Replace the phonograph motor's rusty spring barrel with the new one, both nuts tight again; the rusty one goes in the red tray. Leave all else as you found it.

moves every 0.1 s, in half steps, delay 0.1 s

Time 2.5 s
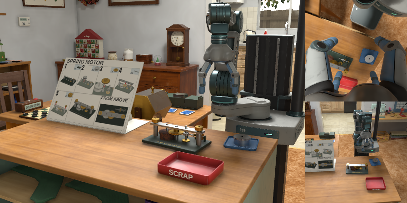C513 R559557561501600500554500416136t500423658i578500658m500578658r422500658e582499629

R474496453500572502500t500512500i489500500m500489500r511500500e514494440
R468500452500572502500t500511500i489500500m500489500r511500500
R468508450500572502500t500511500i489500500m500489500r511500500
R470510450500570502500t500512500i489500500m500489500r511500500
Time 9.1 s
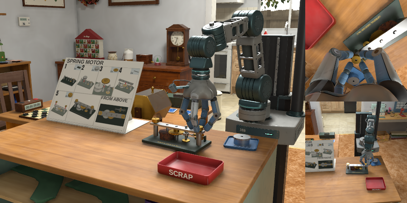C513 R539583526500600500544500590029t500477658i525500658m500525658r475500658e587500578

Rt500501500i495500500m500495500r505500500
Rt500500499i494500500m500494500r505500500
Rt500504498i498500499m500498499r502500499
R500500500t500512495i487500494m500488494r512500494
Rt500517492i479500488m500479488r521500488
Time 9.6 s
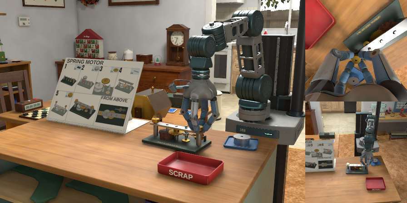C513 R539583526500600500543500590024t500478658i522500659m500522659r479500658e587500578

Rt500516492i478500488m500478488r521500488
Rt500516492i478500488
Rt500517492i477500487m500477487r522500488
hold
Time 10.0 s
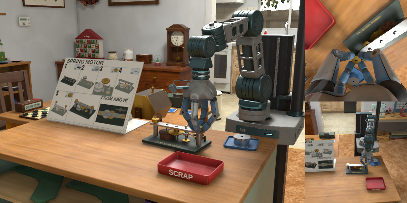C513 R539583526500600500543500590021t500481657i520500657m500520657r480500657e587500577

Rt500517491i476500486m500476486r523500487
Rt500518491m500475486
Ri475500485m500475485r524500486
Rm500474485r525500486
Rt500519490i474500484r525500485
Rm500473484r526500485
R502496502i473500484
Rm500472483r527500484
Rt500520489i472500483r527500483
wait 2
R500496502500454500500t500521488i470499481m500470481r529499482
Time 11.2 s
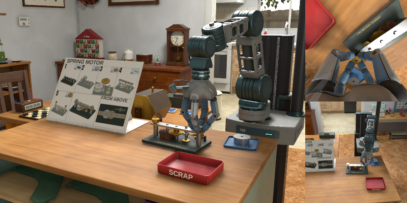C513 R539583526500600500543500590020t500481657i520500657m500520657r481500657e587500578

R500496502500408500500t500522488m500469480r530499481
R500496502500386500500r530499481
R500496502500384500500r530499481
R500496502500386500500
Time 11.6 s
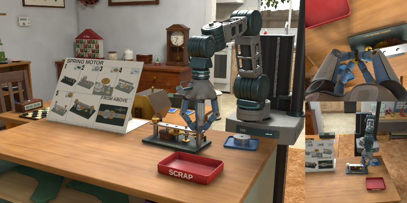C513 R539583526500600500492500600020t500481657i520500657m500520657r481500657e586500579

R500496502500386500500
R500496502500386500500
R500496500500386500500
R500496500500386500500
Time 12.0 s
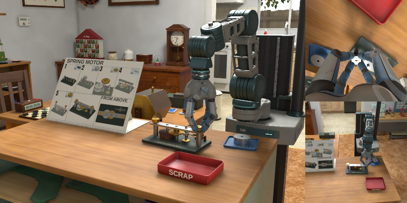C513 R539583526500600500421500561020t500481657i520500657m500520657r481500657e583499581

R500496500500384500500
R500496500500384500500
R500496500500386500500
R500496500500386500500i469499480r530499481
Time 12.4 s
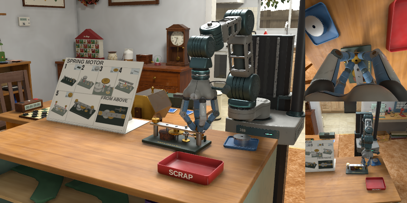C513 R539583526500600500402500482020t500481657i520500657m500520657r481500657e580499583

R500496500500386500500
R500496500500386500500
R500496500500384500500
R500496500500384500500
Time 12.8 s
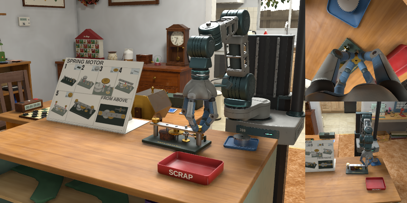C513 R539583527500600500446500416020t500481657i520500657m500520657r481500657e577499585

R502496500500386500500
R502496500500386500500
R502496500500386500500
R502496500500386500500
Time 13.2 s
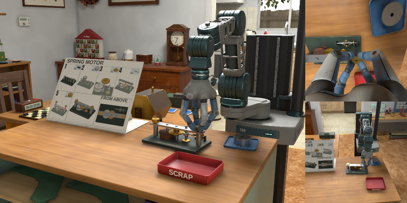C513 R539583526500600500527500404020t500481657i520500657m500520657r481500657e574500587

R502496500500384500500
R502496500500384500500
R502496500500386500500
R502496502498386500500
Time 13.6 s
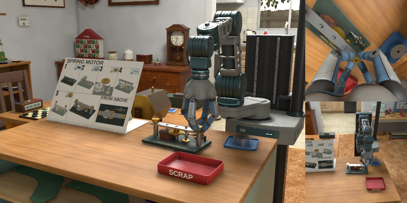C513 R539583526500600500590500456020t500481657i520500657m500520657r481500657e571500588

R502496502498386500500t500516492i476499486m500476486r523499487
R502496502500386500500t500506497i492500496m500491496r508500496
R502496502500392500500t500499500i501500500m500501500r499500500
R502496502500432500500t500497500i503500500m500503500r497500500
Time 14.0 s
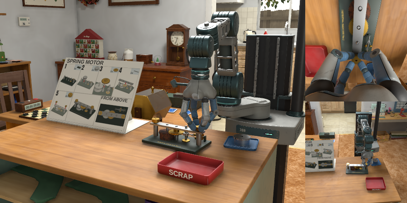C513 R539583526500600500593500536021t500480657i520500657m500520657r480500657e569501590

R502498502500474500500t500496500i505500500m500505500r495500500
Rt500493500i507500500m500507500r493500500
R500500500t500494500i505500500m500505500r495500500
Rt500497500
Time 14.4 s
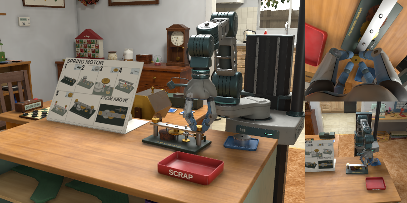C513 R539582527500600500578500563031t500475658i525500657m500525657r475500657e568501590

R500500500500526500500
R500500500500570500500
R500500500500602500500
R500500500500612500500
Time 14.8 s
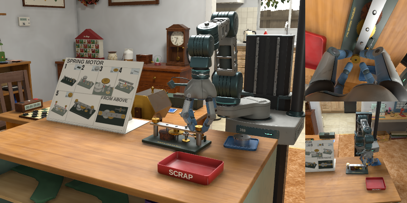C513 R539582527500600500590500544037t500472658i528500657m500528657r472500657e569501590

R500500500500614500500
R500500500500616500500
R500500500500616500500
R500500500500614500500
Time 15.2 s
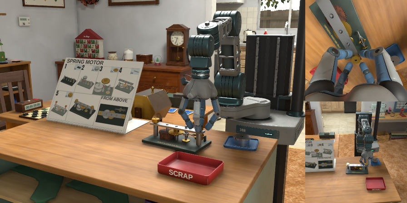C513 R539582527500600500593500463037t500472658i528500657m500528657r472500657e571500589

R500500500500614500500e505500495
R500500500500614500500
R498500500500614500500
R500500498500614500500
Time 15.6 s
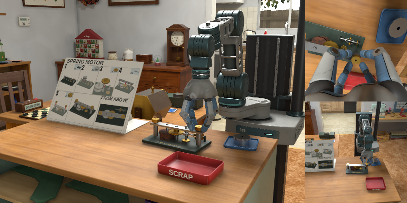C513 R539582527500600500535500406037t500472658i528500657m500528657r472500657e573500588

R500500500500614498500
R500500502500614498500
R500500500500614500500
R500500498500614500500
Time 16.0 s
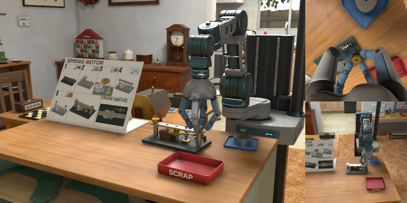C513 R539582527500600500454500411037t500472658i528500657m500528657r472500657e576499586

R500500500500614500500
R500500502500614500500
R500500500500614500500
R500500500500614500500
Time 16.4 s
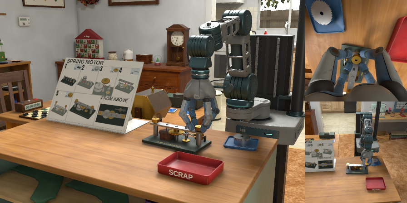C513 R539583527500600500404500474037t500472658i528500657m500528657r472500657e579499584

R500500500500614500500
R500500500500614500500
R500500500500614500500
R500500500500614500500
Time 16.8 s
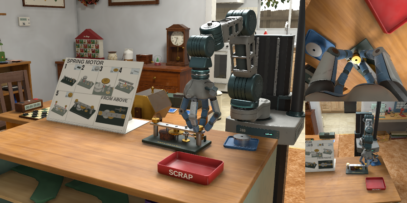C513 R539583527500600500416500554037t500472658i528500657m500528657r472500657e582499581

R500498500500614500500t500505500i496500500m500495500r504500500
R500498500500612500500
R500500500502588500500t500505500i496500500r504500500
R500500500502546502500t500505500i496500500m500495500r504500500
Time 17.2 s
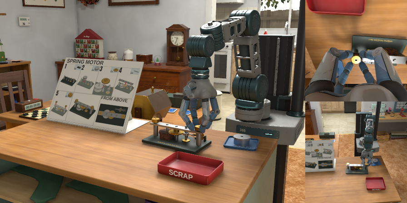C513 R539582527501600500483500598030t500476658i525500657m500525657r475500657e585500579

R500500500500490502500t500505500i496500500m500495500r504500500
R502500500500432500500t500501500i496500500r504500500
R500500500500398500500i495500500m500501500r504500500
R500500500500386500500t500503499i499500500m500498499r501500500
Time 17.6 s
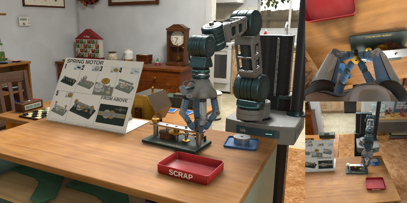C513 R539582526500600500482500598023t500479658i522500658m500521658r479500657e585500579

R500500500500384500500t500508497i493500497m500491496r507500497
R500500500500384500500t500512494i486500492m500483492r514500492
R500500500500386500500t500514493i481500490m500480490r518500490
R500500500500386500500t500513494i482500491r517500491
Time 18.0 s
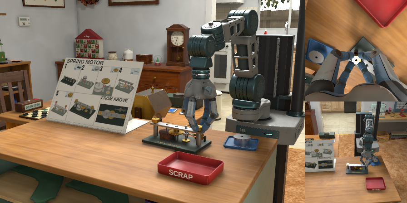C513 R539582526500600500415500552021t500480658i520500657m500520657r480500657e583499581

R500498500500386500500i483500491
R500498500500386498500e478500514
R500498500500386500500
R500498500500384500500
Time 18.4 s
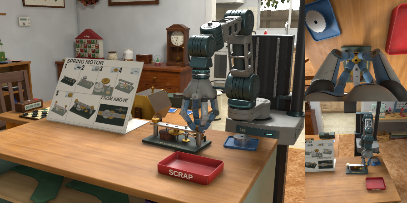C513 R539583526500600500404500473020t500481657i520500657m500520657r480500657e580499584

R500498500500384500500
R500498500502386500500
R500498500500386500500
R500498500500386500500
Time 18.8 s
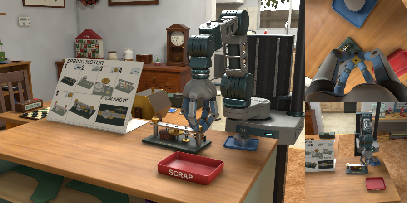C513 R539582526500600500456500410020t500481657i520500657m500520657r480500657e576499586

R500498500500386500500
R500498500500386500500
R500498500500384500500
R502498500500384500500
